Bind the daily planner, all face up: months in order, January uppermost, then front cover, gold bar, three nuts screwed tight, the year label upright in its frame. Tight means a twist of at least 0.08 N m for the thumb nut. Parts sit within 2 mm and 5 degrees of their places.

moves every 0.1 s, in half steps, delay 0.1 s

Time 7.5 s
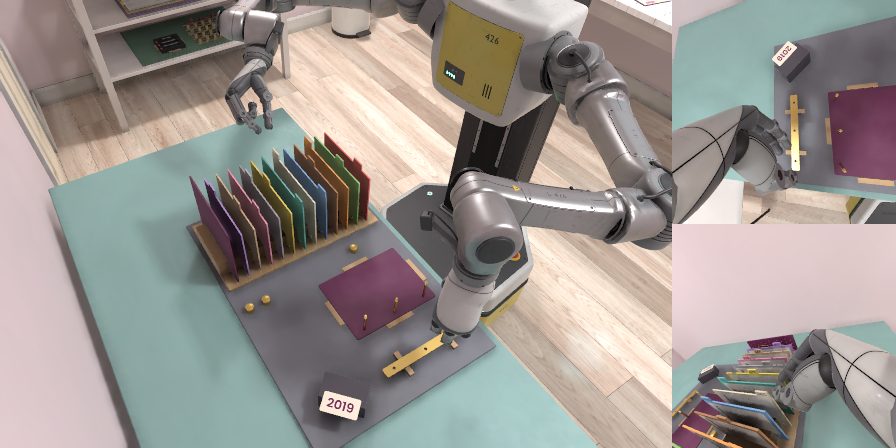C548 R457668468544558431416500446001t516538634i517563636m507547580r489544571e455656602 L547686367524583550534444576032t515473634i525425635m507425635r489456571e626648391

R501514502e498526494 L501514502e492526499
hold
hold
hold
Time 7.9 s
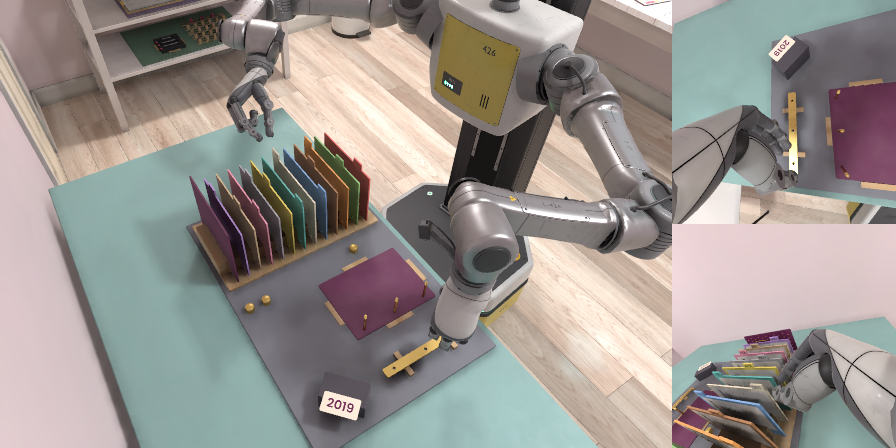C548 R457672468544558431416500446001t516538634i517563636m507547580r489544571e455661602 L547690367524583550534444576032t515473634i525425635m507425635r489456571e626653391

hold
R505504497
R507510493
R511518485
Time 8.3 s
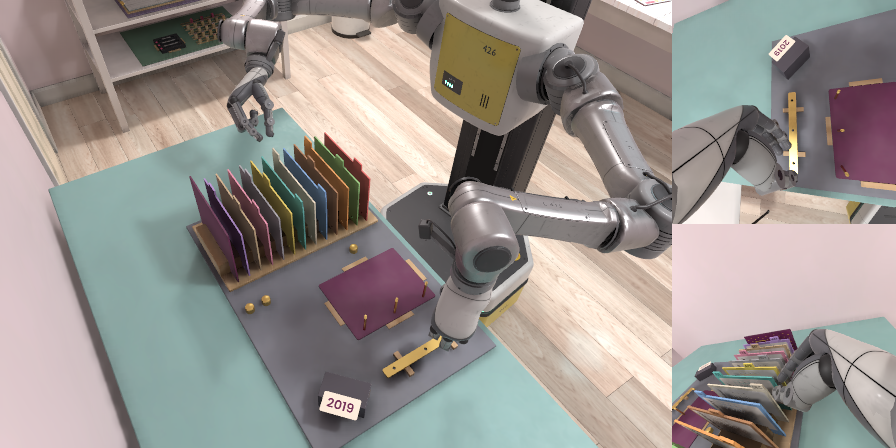C548 R457673468544558431416500446001t516538634i517563636m507547580r489544571e455661602 L547690367524583550534444576032t515473634i525425635m507425635r489456571e626653391

R517524478
R519526474497500500500
R519524474
R517518478
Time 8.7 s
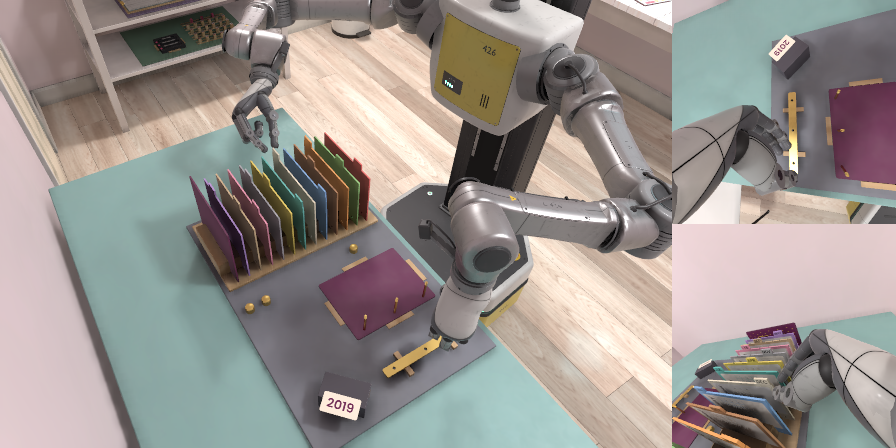C548 R460678463545557431416500446001t516538634i517563636m507547580r489544571e454664597 L547690367524583550534444576032t515473634i525425635m507425635r489456571e626653391

R516508481
R512504486
R507502493
R503500498
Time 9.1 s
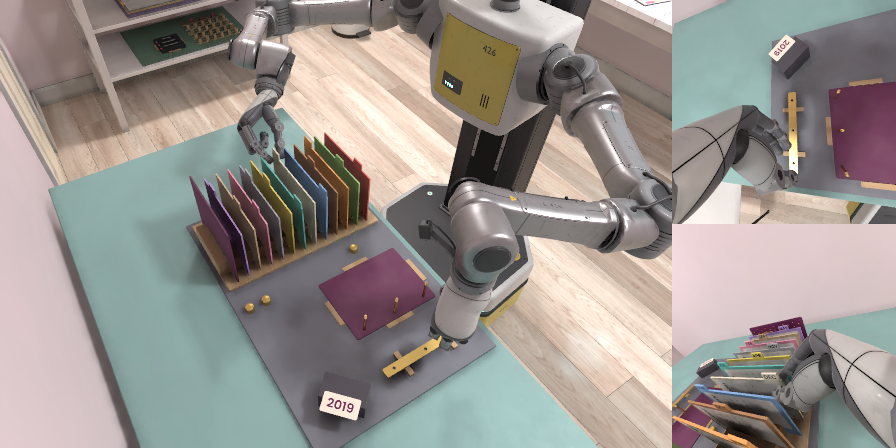C548 R463680459545557431416500446001t516538634i517563636m507547580r489544571e454667593 L547690367524583550534444576032t515473634i525425635m507425635r489456571e626653391

Ri499501500
hold
Rt500500501
Ri500499500
Rt501504500i501496500
Rt501506500i501495500
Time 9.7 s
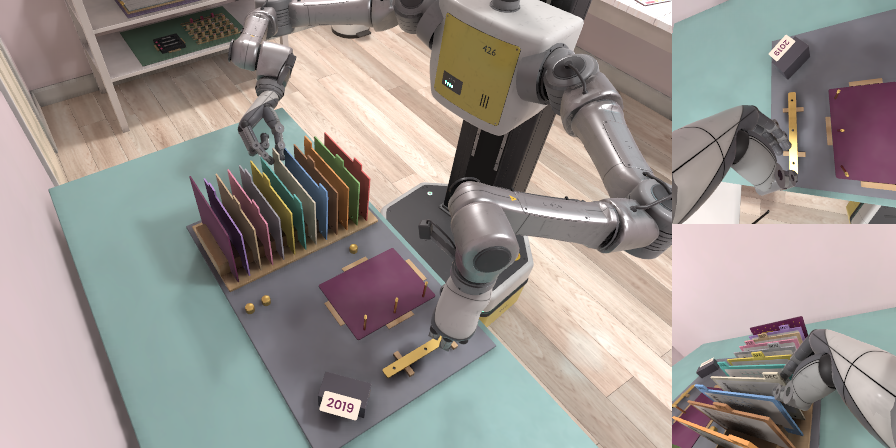C548 R463681458545557431416500446000t517539635i517561635m507547580r489544571e454667592 L547690367524583550534444576032t515473634i525425635m507425635r489456571e626653391

Ri501495500
Rt500501499i500498499
Rt502517493i503482492m500500498r500500498
R501498502t504534483i506467481m500500496r500500497
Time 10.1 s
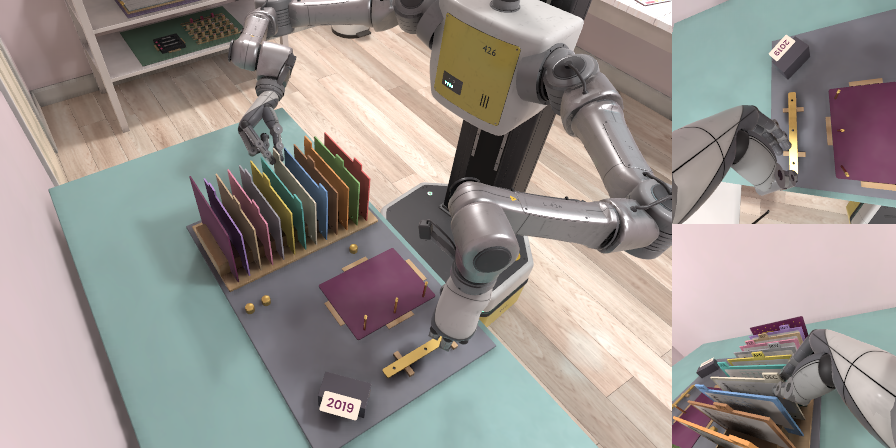C548 R463681458545557431416500446000t517542635i518558636m507547580r489544571e454667592 L547690367524583550534444576032t515473634i525425635m507425635r489456571e626653391

R501490502t506544474i509459472r500500497
R502476503t506543474m500500497r500500497
R502448503t506542474i509459472m500500497r500500497
R501422502t506541475m500500497r500500497
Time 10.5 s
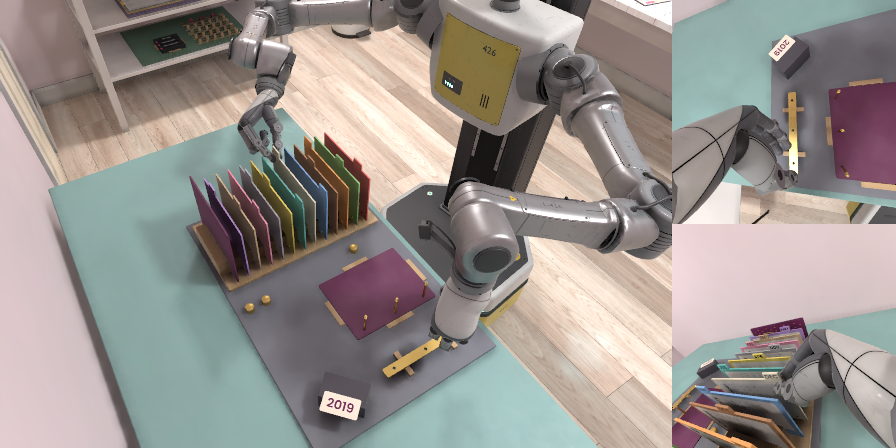C548 R463679458545557431416500446000t518544634i518556635m507547576r489544568e454666592 L547690367524583550534444576032t515473634i525425635m507425635r489456571e626653391

R501394502t506541475m500500497r500501497
R501376502t506541475i510458471m500500497r500501497
R506376501500502497500t506541475m500500497r500501497
R514388495499506491500t506541475m500500497r500501497
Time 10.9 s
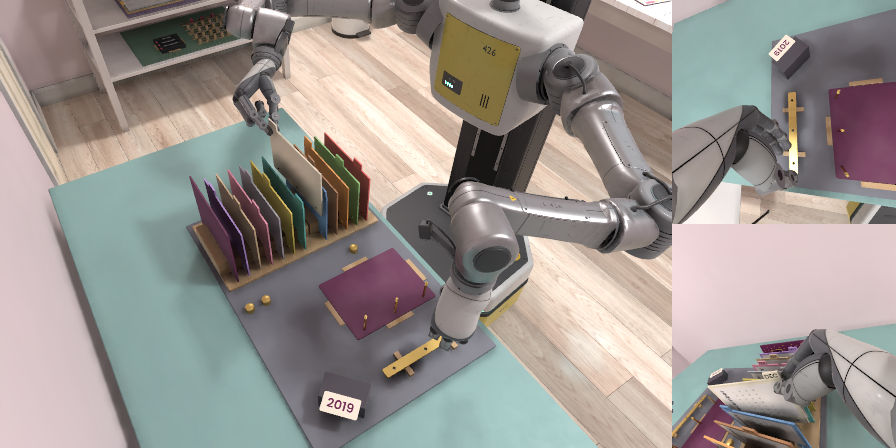C548 R463658458544557431416500446000t518545633i518557635m507547572r489545564e452656590 L547690367524583550534444576032t515473634i525425635m507425635r489456571e626653391

R527422486496516481500t506541475m500501497
R543458477495524472500t506540475r500501499
R555484470493528466500t505540475r500501499
R558494468493530463500t505540476
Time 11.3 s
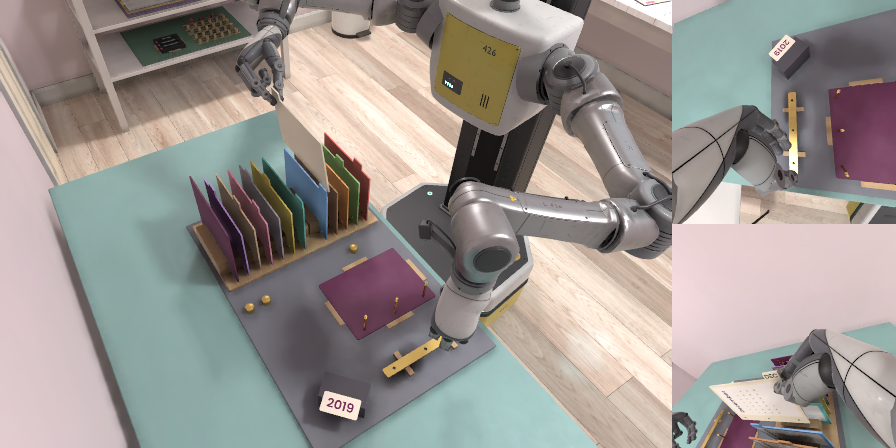C548 R468641455544550425411510455000t518545633i518557635m507548569r489546561e452646583 L547690367524583550534444576032t515473634i525425635m507425635r489456571e626653391

R562500466492532461500t505540476
R563500465492534461500t505540476
R565506464492534461500t505540476
R568512461493534459500t505540476
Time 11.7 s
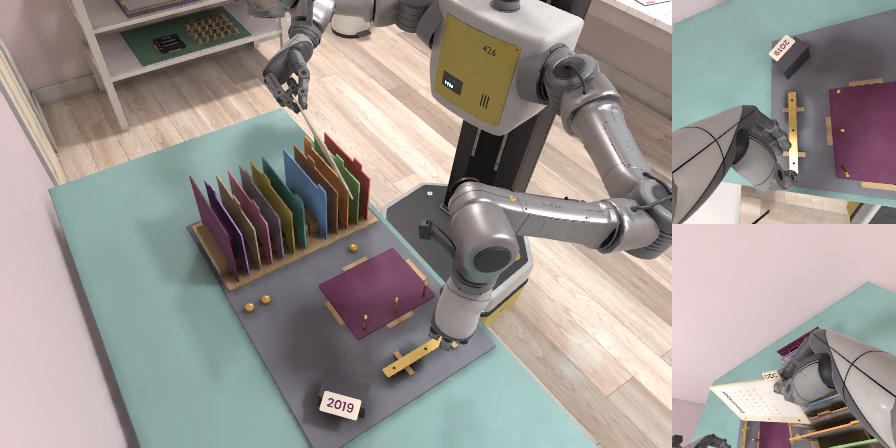C548 R481640447537534413409534475000t518545633i518557635m507548568r489546560e452645570 L547690367524583550534444576032t515473634i525425635m507425635r489456571e626653391

R571518459493532459500t505540476
R573522458494532460500t505540476
R576524458492534461500t505540476
R576526458492534461500t505540476
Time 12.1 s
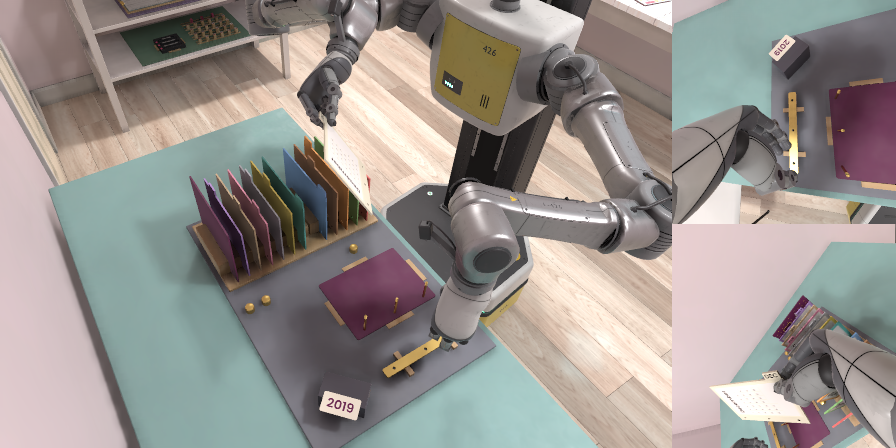C548 R495643437523520405419559493000t518545633i518557635m507548568r489546560e455647549 L547690367524583550534444576032t515473634i525425635m507425635r489456571e626653391

R573536458493532459500t505540476i510457470
R570550460493532459500t505540476
R567566462492534461500t505540476
R565574464492534461500t505540476e555546422
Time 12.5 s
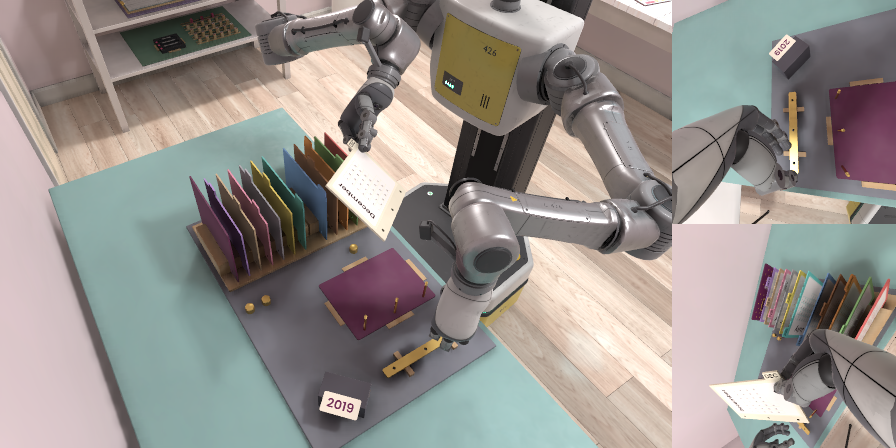C548 R509651427503510401440580506000t518545633i518557635m507548568r489546560e465652526 L547690367524583550534444576032t515473634i525425635m507425635r489456571e626653391

R563578465494532460500t505540476e557532432
R560580467492532461500t505540476e548520444
R550584474492530464500t505540476e545530456
R539590479494526467500t504540476e538538468
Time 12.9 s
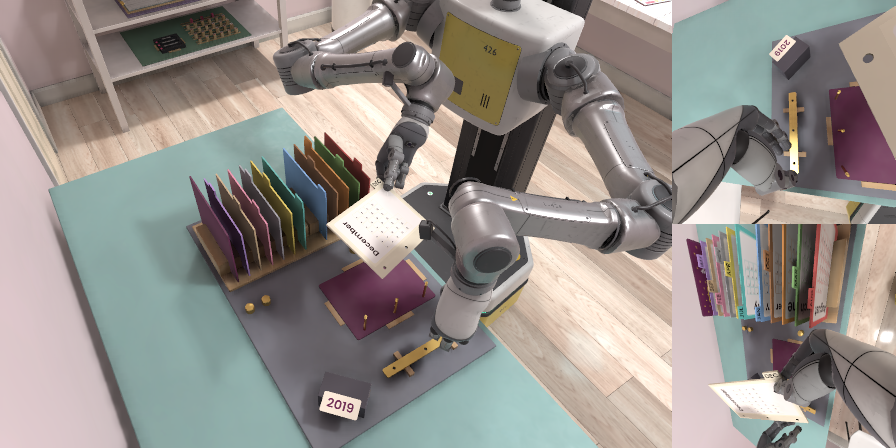C548 R522668419481507402468594513000t518545633i518557635m507548568r489546560e477659511 L547690367524583550534444576032t515473634i525425635m507425635r489456571e626653391

R530586484495522469500t504540476e527522479
R525586490496518473500t504540476e520508483
R515564494498514480500t504539476e509490489
R508538497498508487500t504539476e507488493
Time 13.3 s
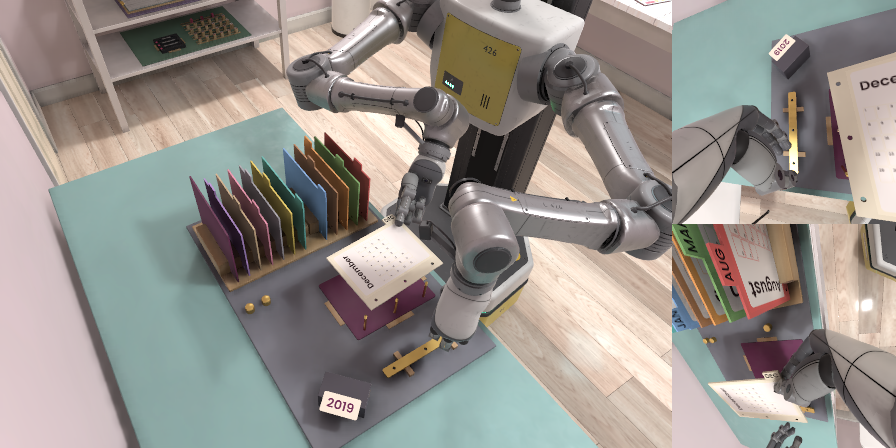C548 R528687415465508407491599512000t518545633i518557635m507548568r489546560e484664505 L547690367524583550534444576032t515473634i525425635m507425635r489456571e626653391

R503516500t504539477e503494498
R502504503500500497500t504539477e502496499
Rt504539477
Rt504539477
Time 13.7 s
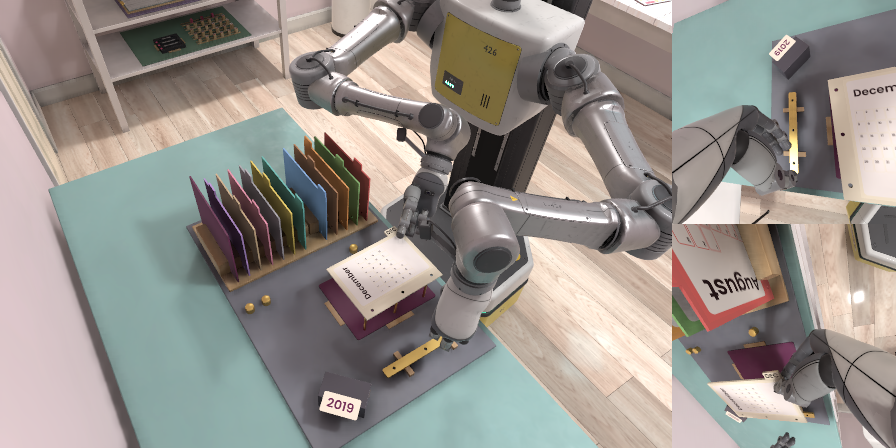C548 R529693414462510408498599511000t518545633i518557635m507548568r489546560e484662504 L547690367524583550534444576032t515473634i525425635m507425635r489456571e626653391

Rt504539477
Rt504539477
R500498503t504539477
Rt504539477
Rt504539477
Rt504539477
R498498504t504539477
Rt504539477
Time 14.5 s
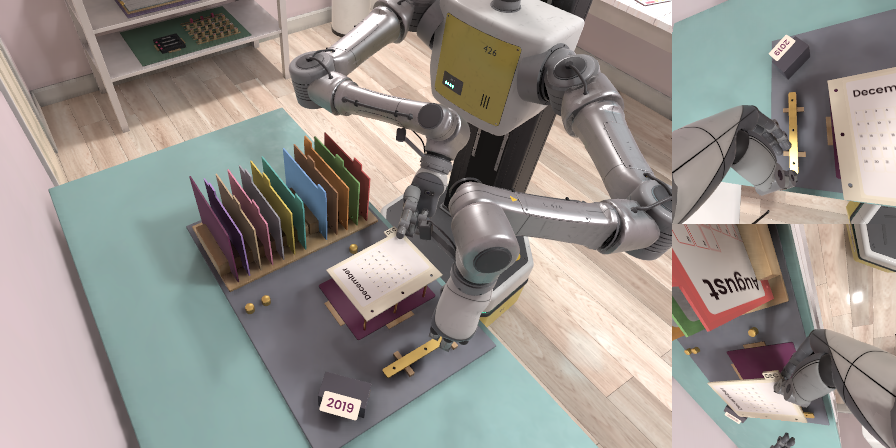C548 R529693414462510408498599512000t518545633i518557635m507548568r489546560e484662504 L547690367524583550534444576032t515473634i525425635m507425635r489456571e626653391

Rt504539477
Rt504539477
Rt504539477
Rt504539477i510457469
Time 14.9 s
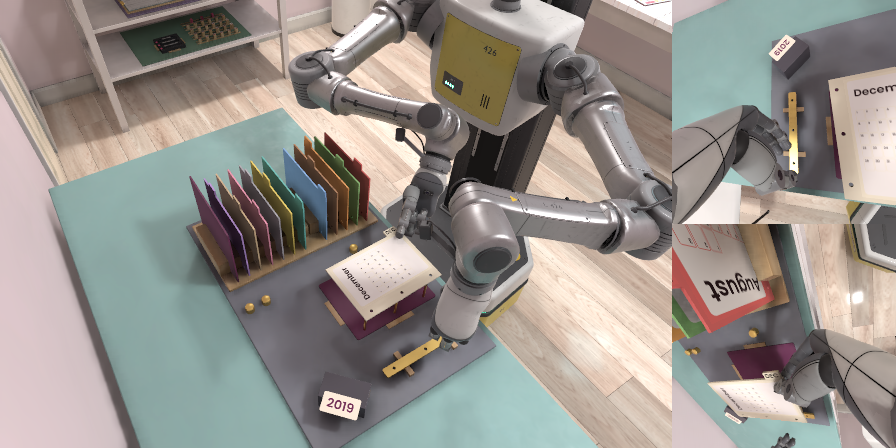C548 R529693414462510408498599512000t518545633i518557635m507548568r489546560e484662504 L547690367524583550534444576032t515473634i525425635m507425635r489456571e626653391

R501496504501502502500t504539477
R501494504501504502500t504539477
R501496502503506500500t503539477
R501500502503506500500t503539477e512488489
R501504502503506500500t503539477e510484490
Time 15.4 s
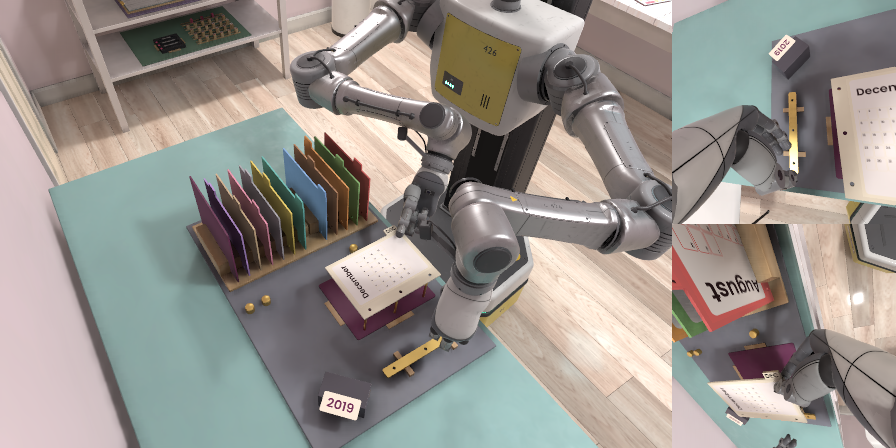C548 R529693414460511409498599513000t518545633i518557635m507548568r489546560e485661503 L547690367524583550534444576032t515473634i525425635m507425635r489456571e626653391

R501506502t503539477e507482493
R501506502t503539477e499488498
R500502503t503539477
Rt503539477i510456469
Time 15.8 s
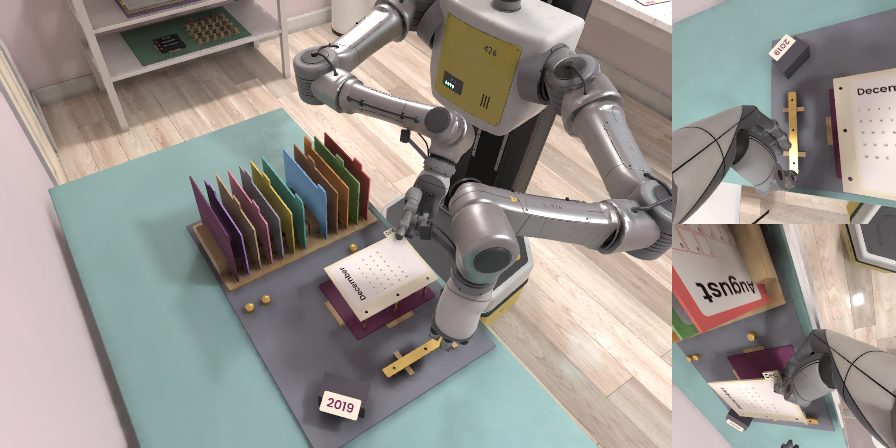C548 R529694414457513410498599515000t518545633i518557635m507548568r489546560e486657502 L547690367524583550534444576032t515473634i525425635m507425635r489456571e626653391

Rt503539477
Rt503539477
Rt503539477
Rt503539477
Rt503539477
Rt503539477
R500500503t503539477
R500504503t503539477
R500506503497498500500t503539477
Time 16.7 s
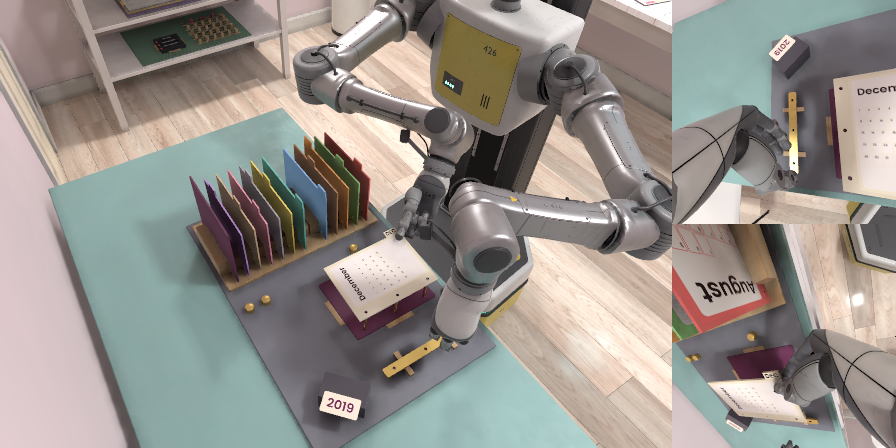C548 R529694414458513410498599515000t518545633i518557635m507548568r489546560e486657502 L547690367524583550534444576032t515473634i525425635m507425635r489456571e626653391

R501504502t503539477
R501504504t503539477
R502506503t503539477
R501504504t503538478
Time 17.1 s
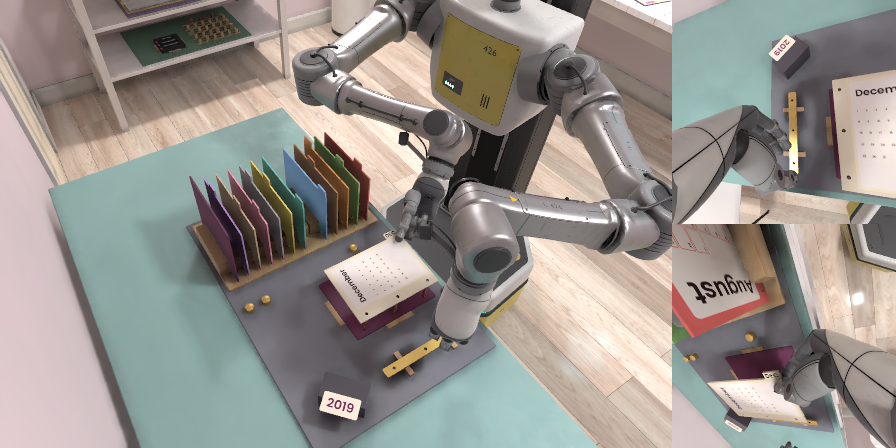C548 R529696414458512410498599514000t518545633i518557635m507548568r489546560e486658502 L547690367524583550534444576032t515473634i525425635m507425635r489456571e626653391

R498502501t503538478
R498502501501500502500t503539478
R500502503503500500500t503539478
R502500503504500502500t503539478
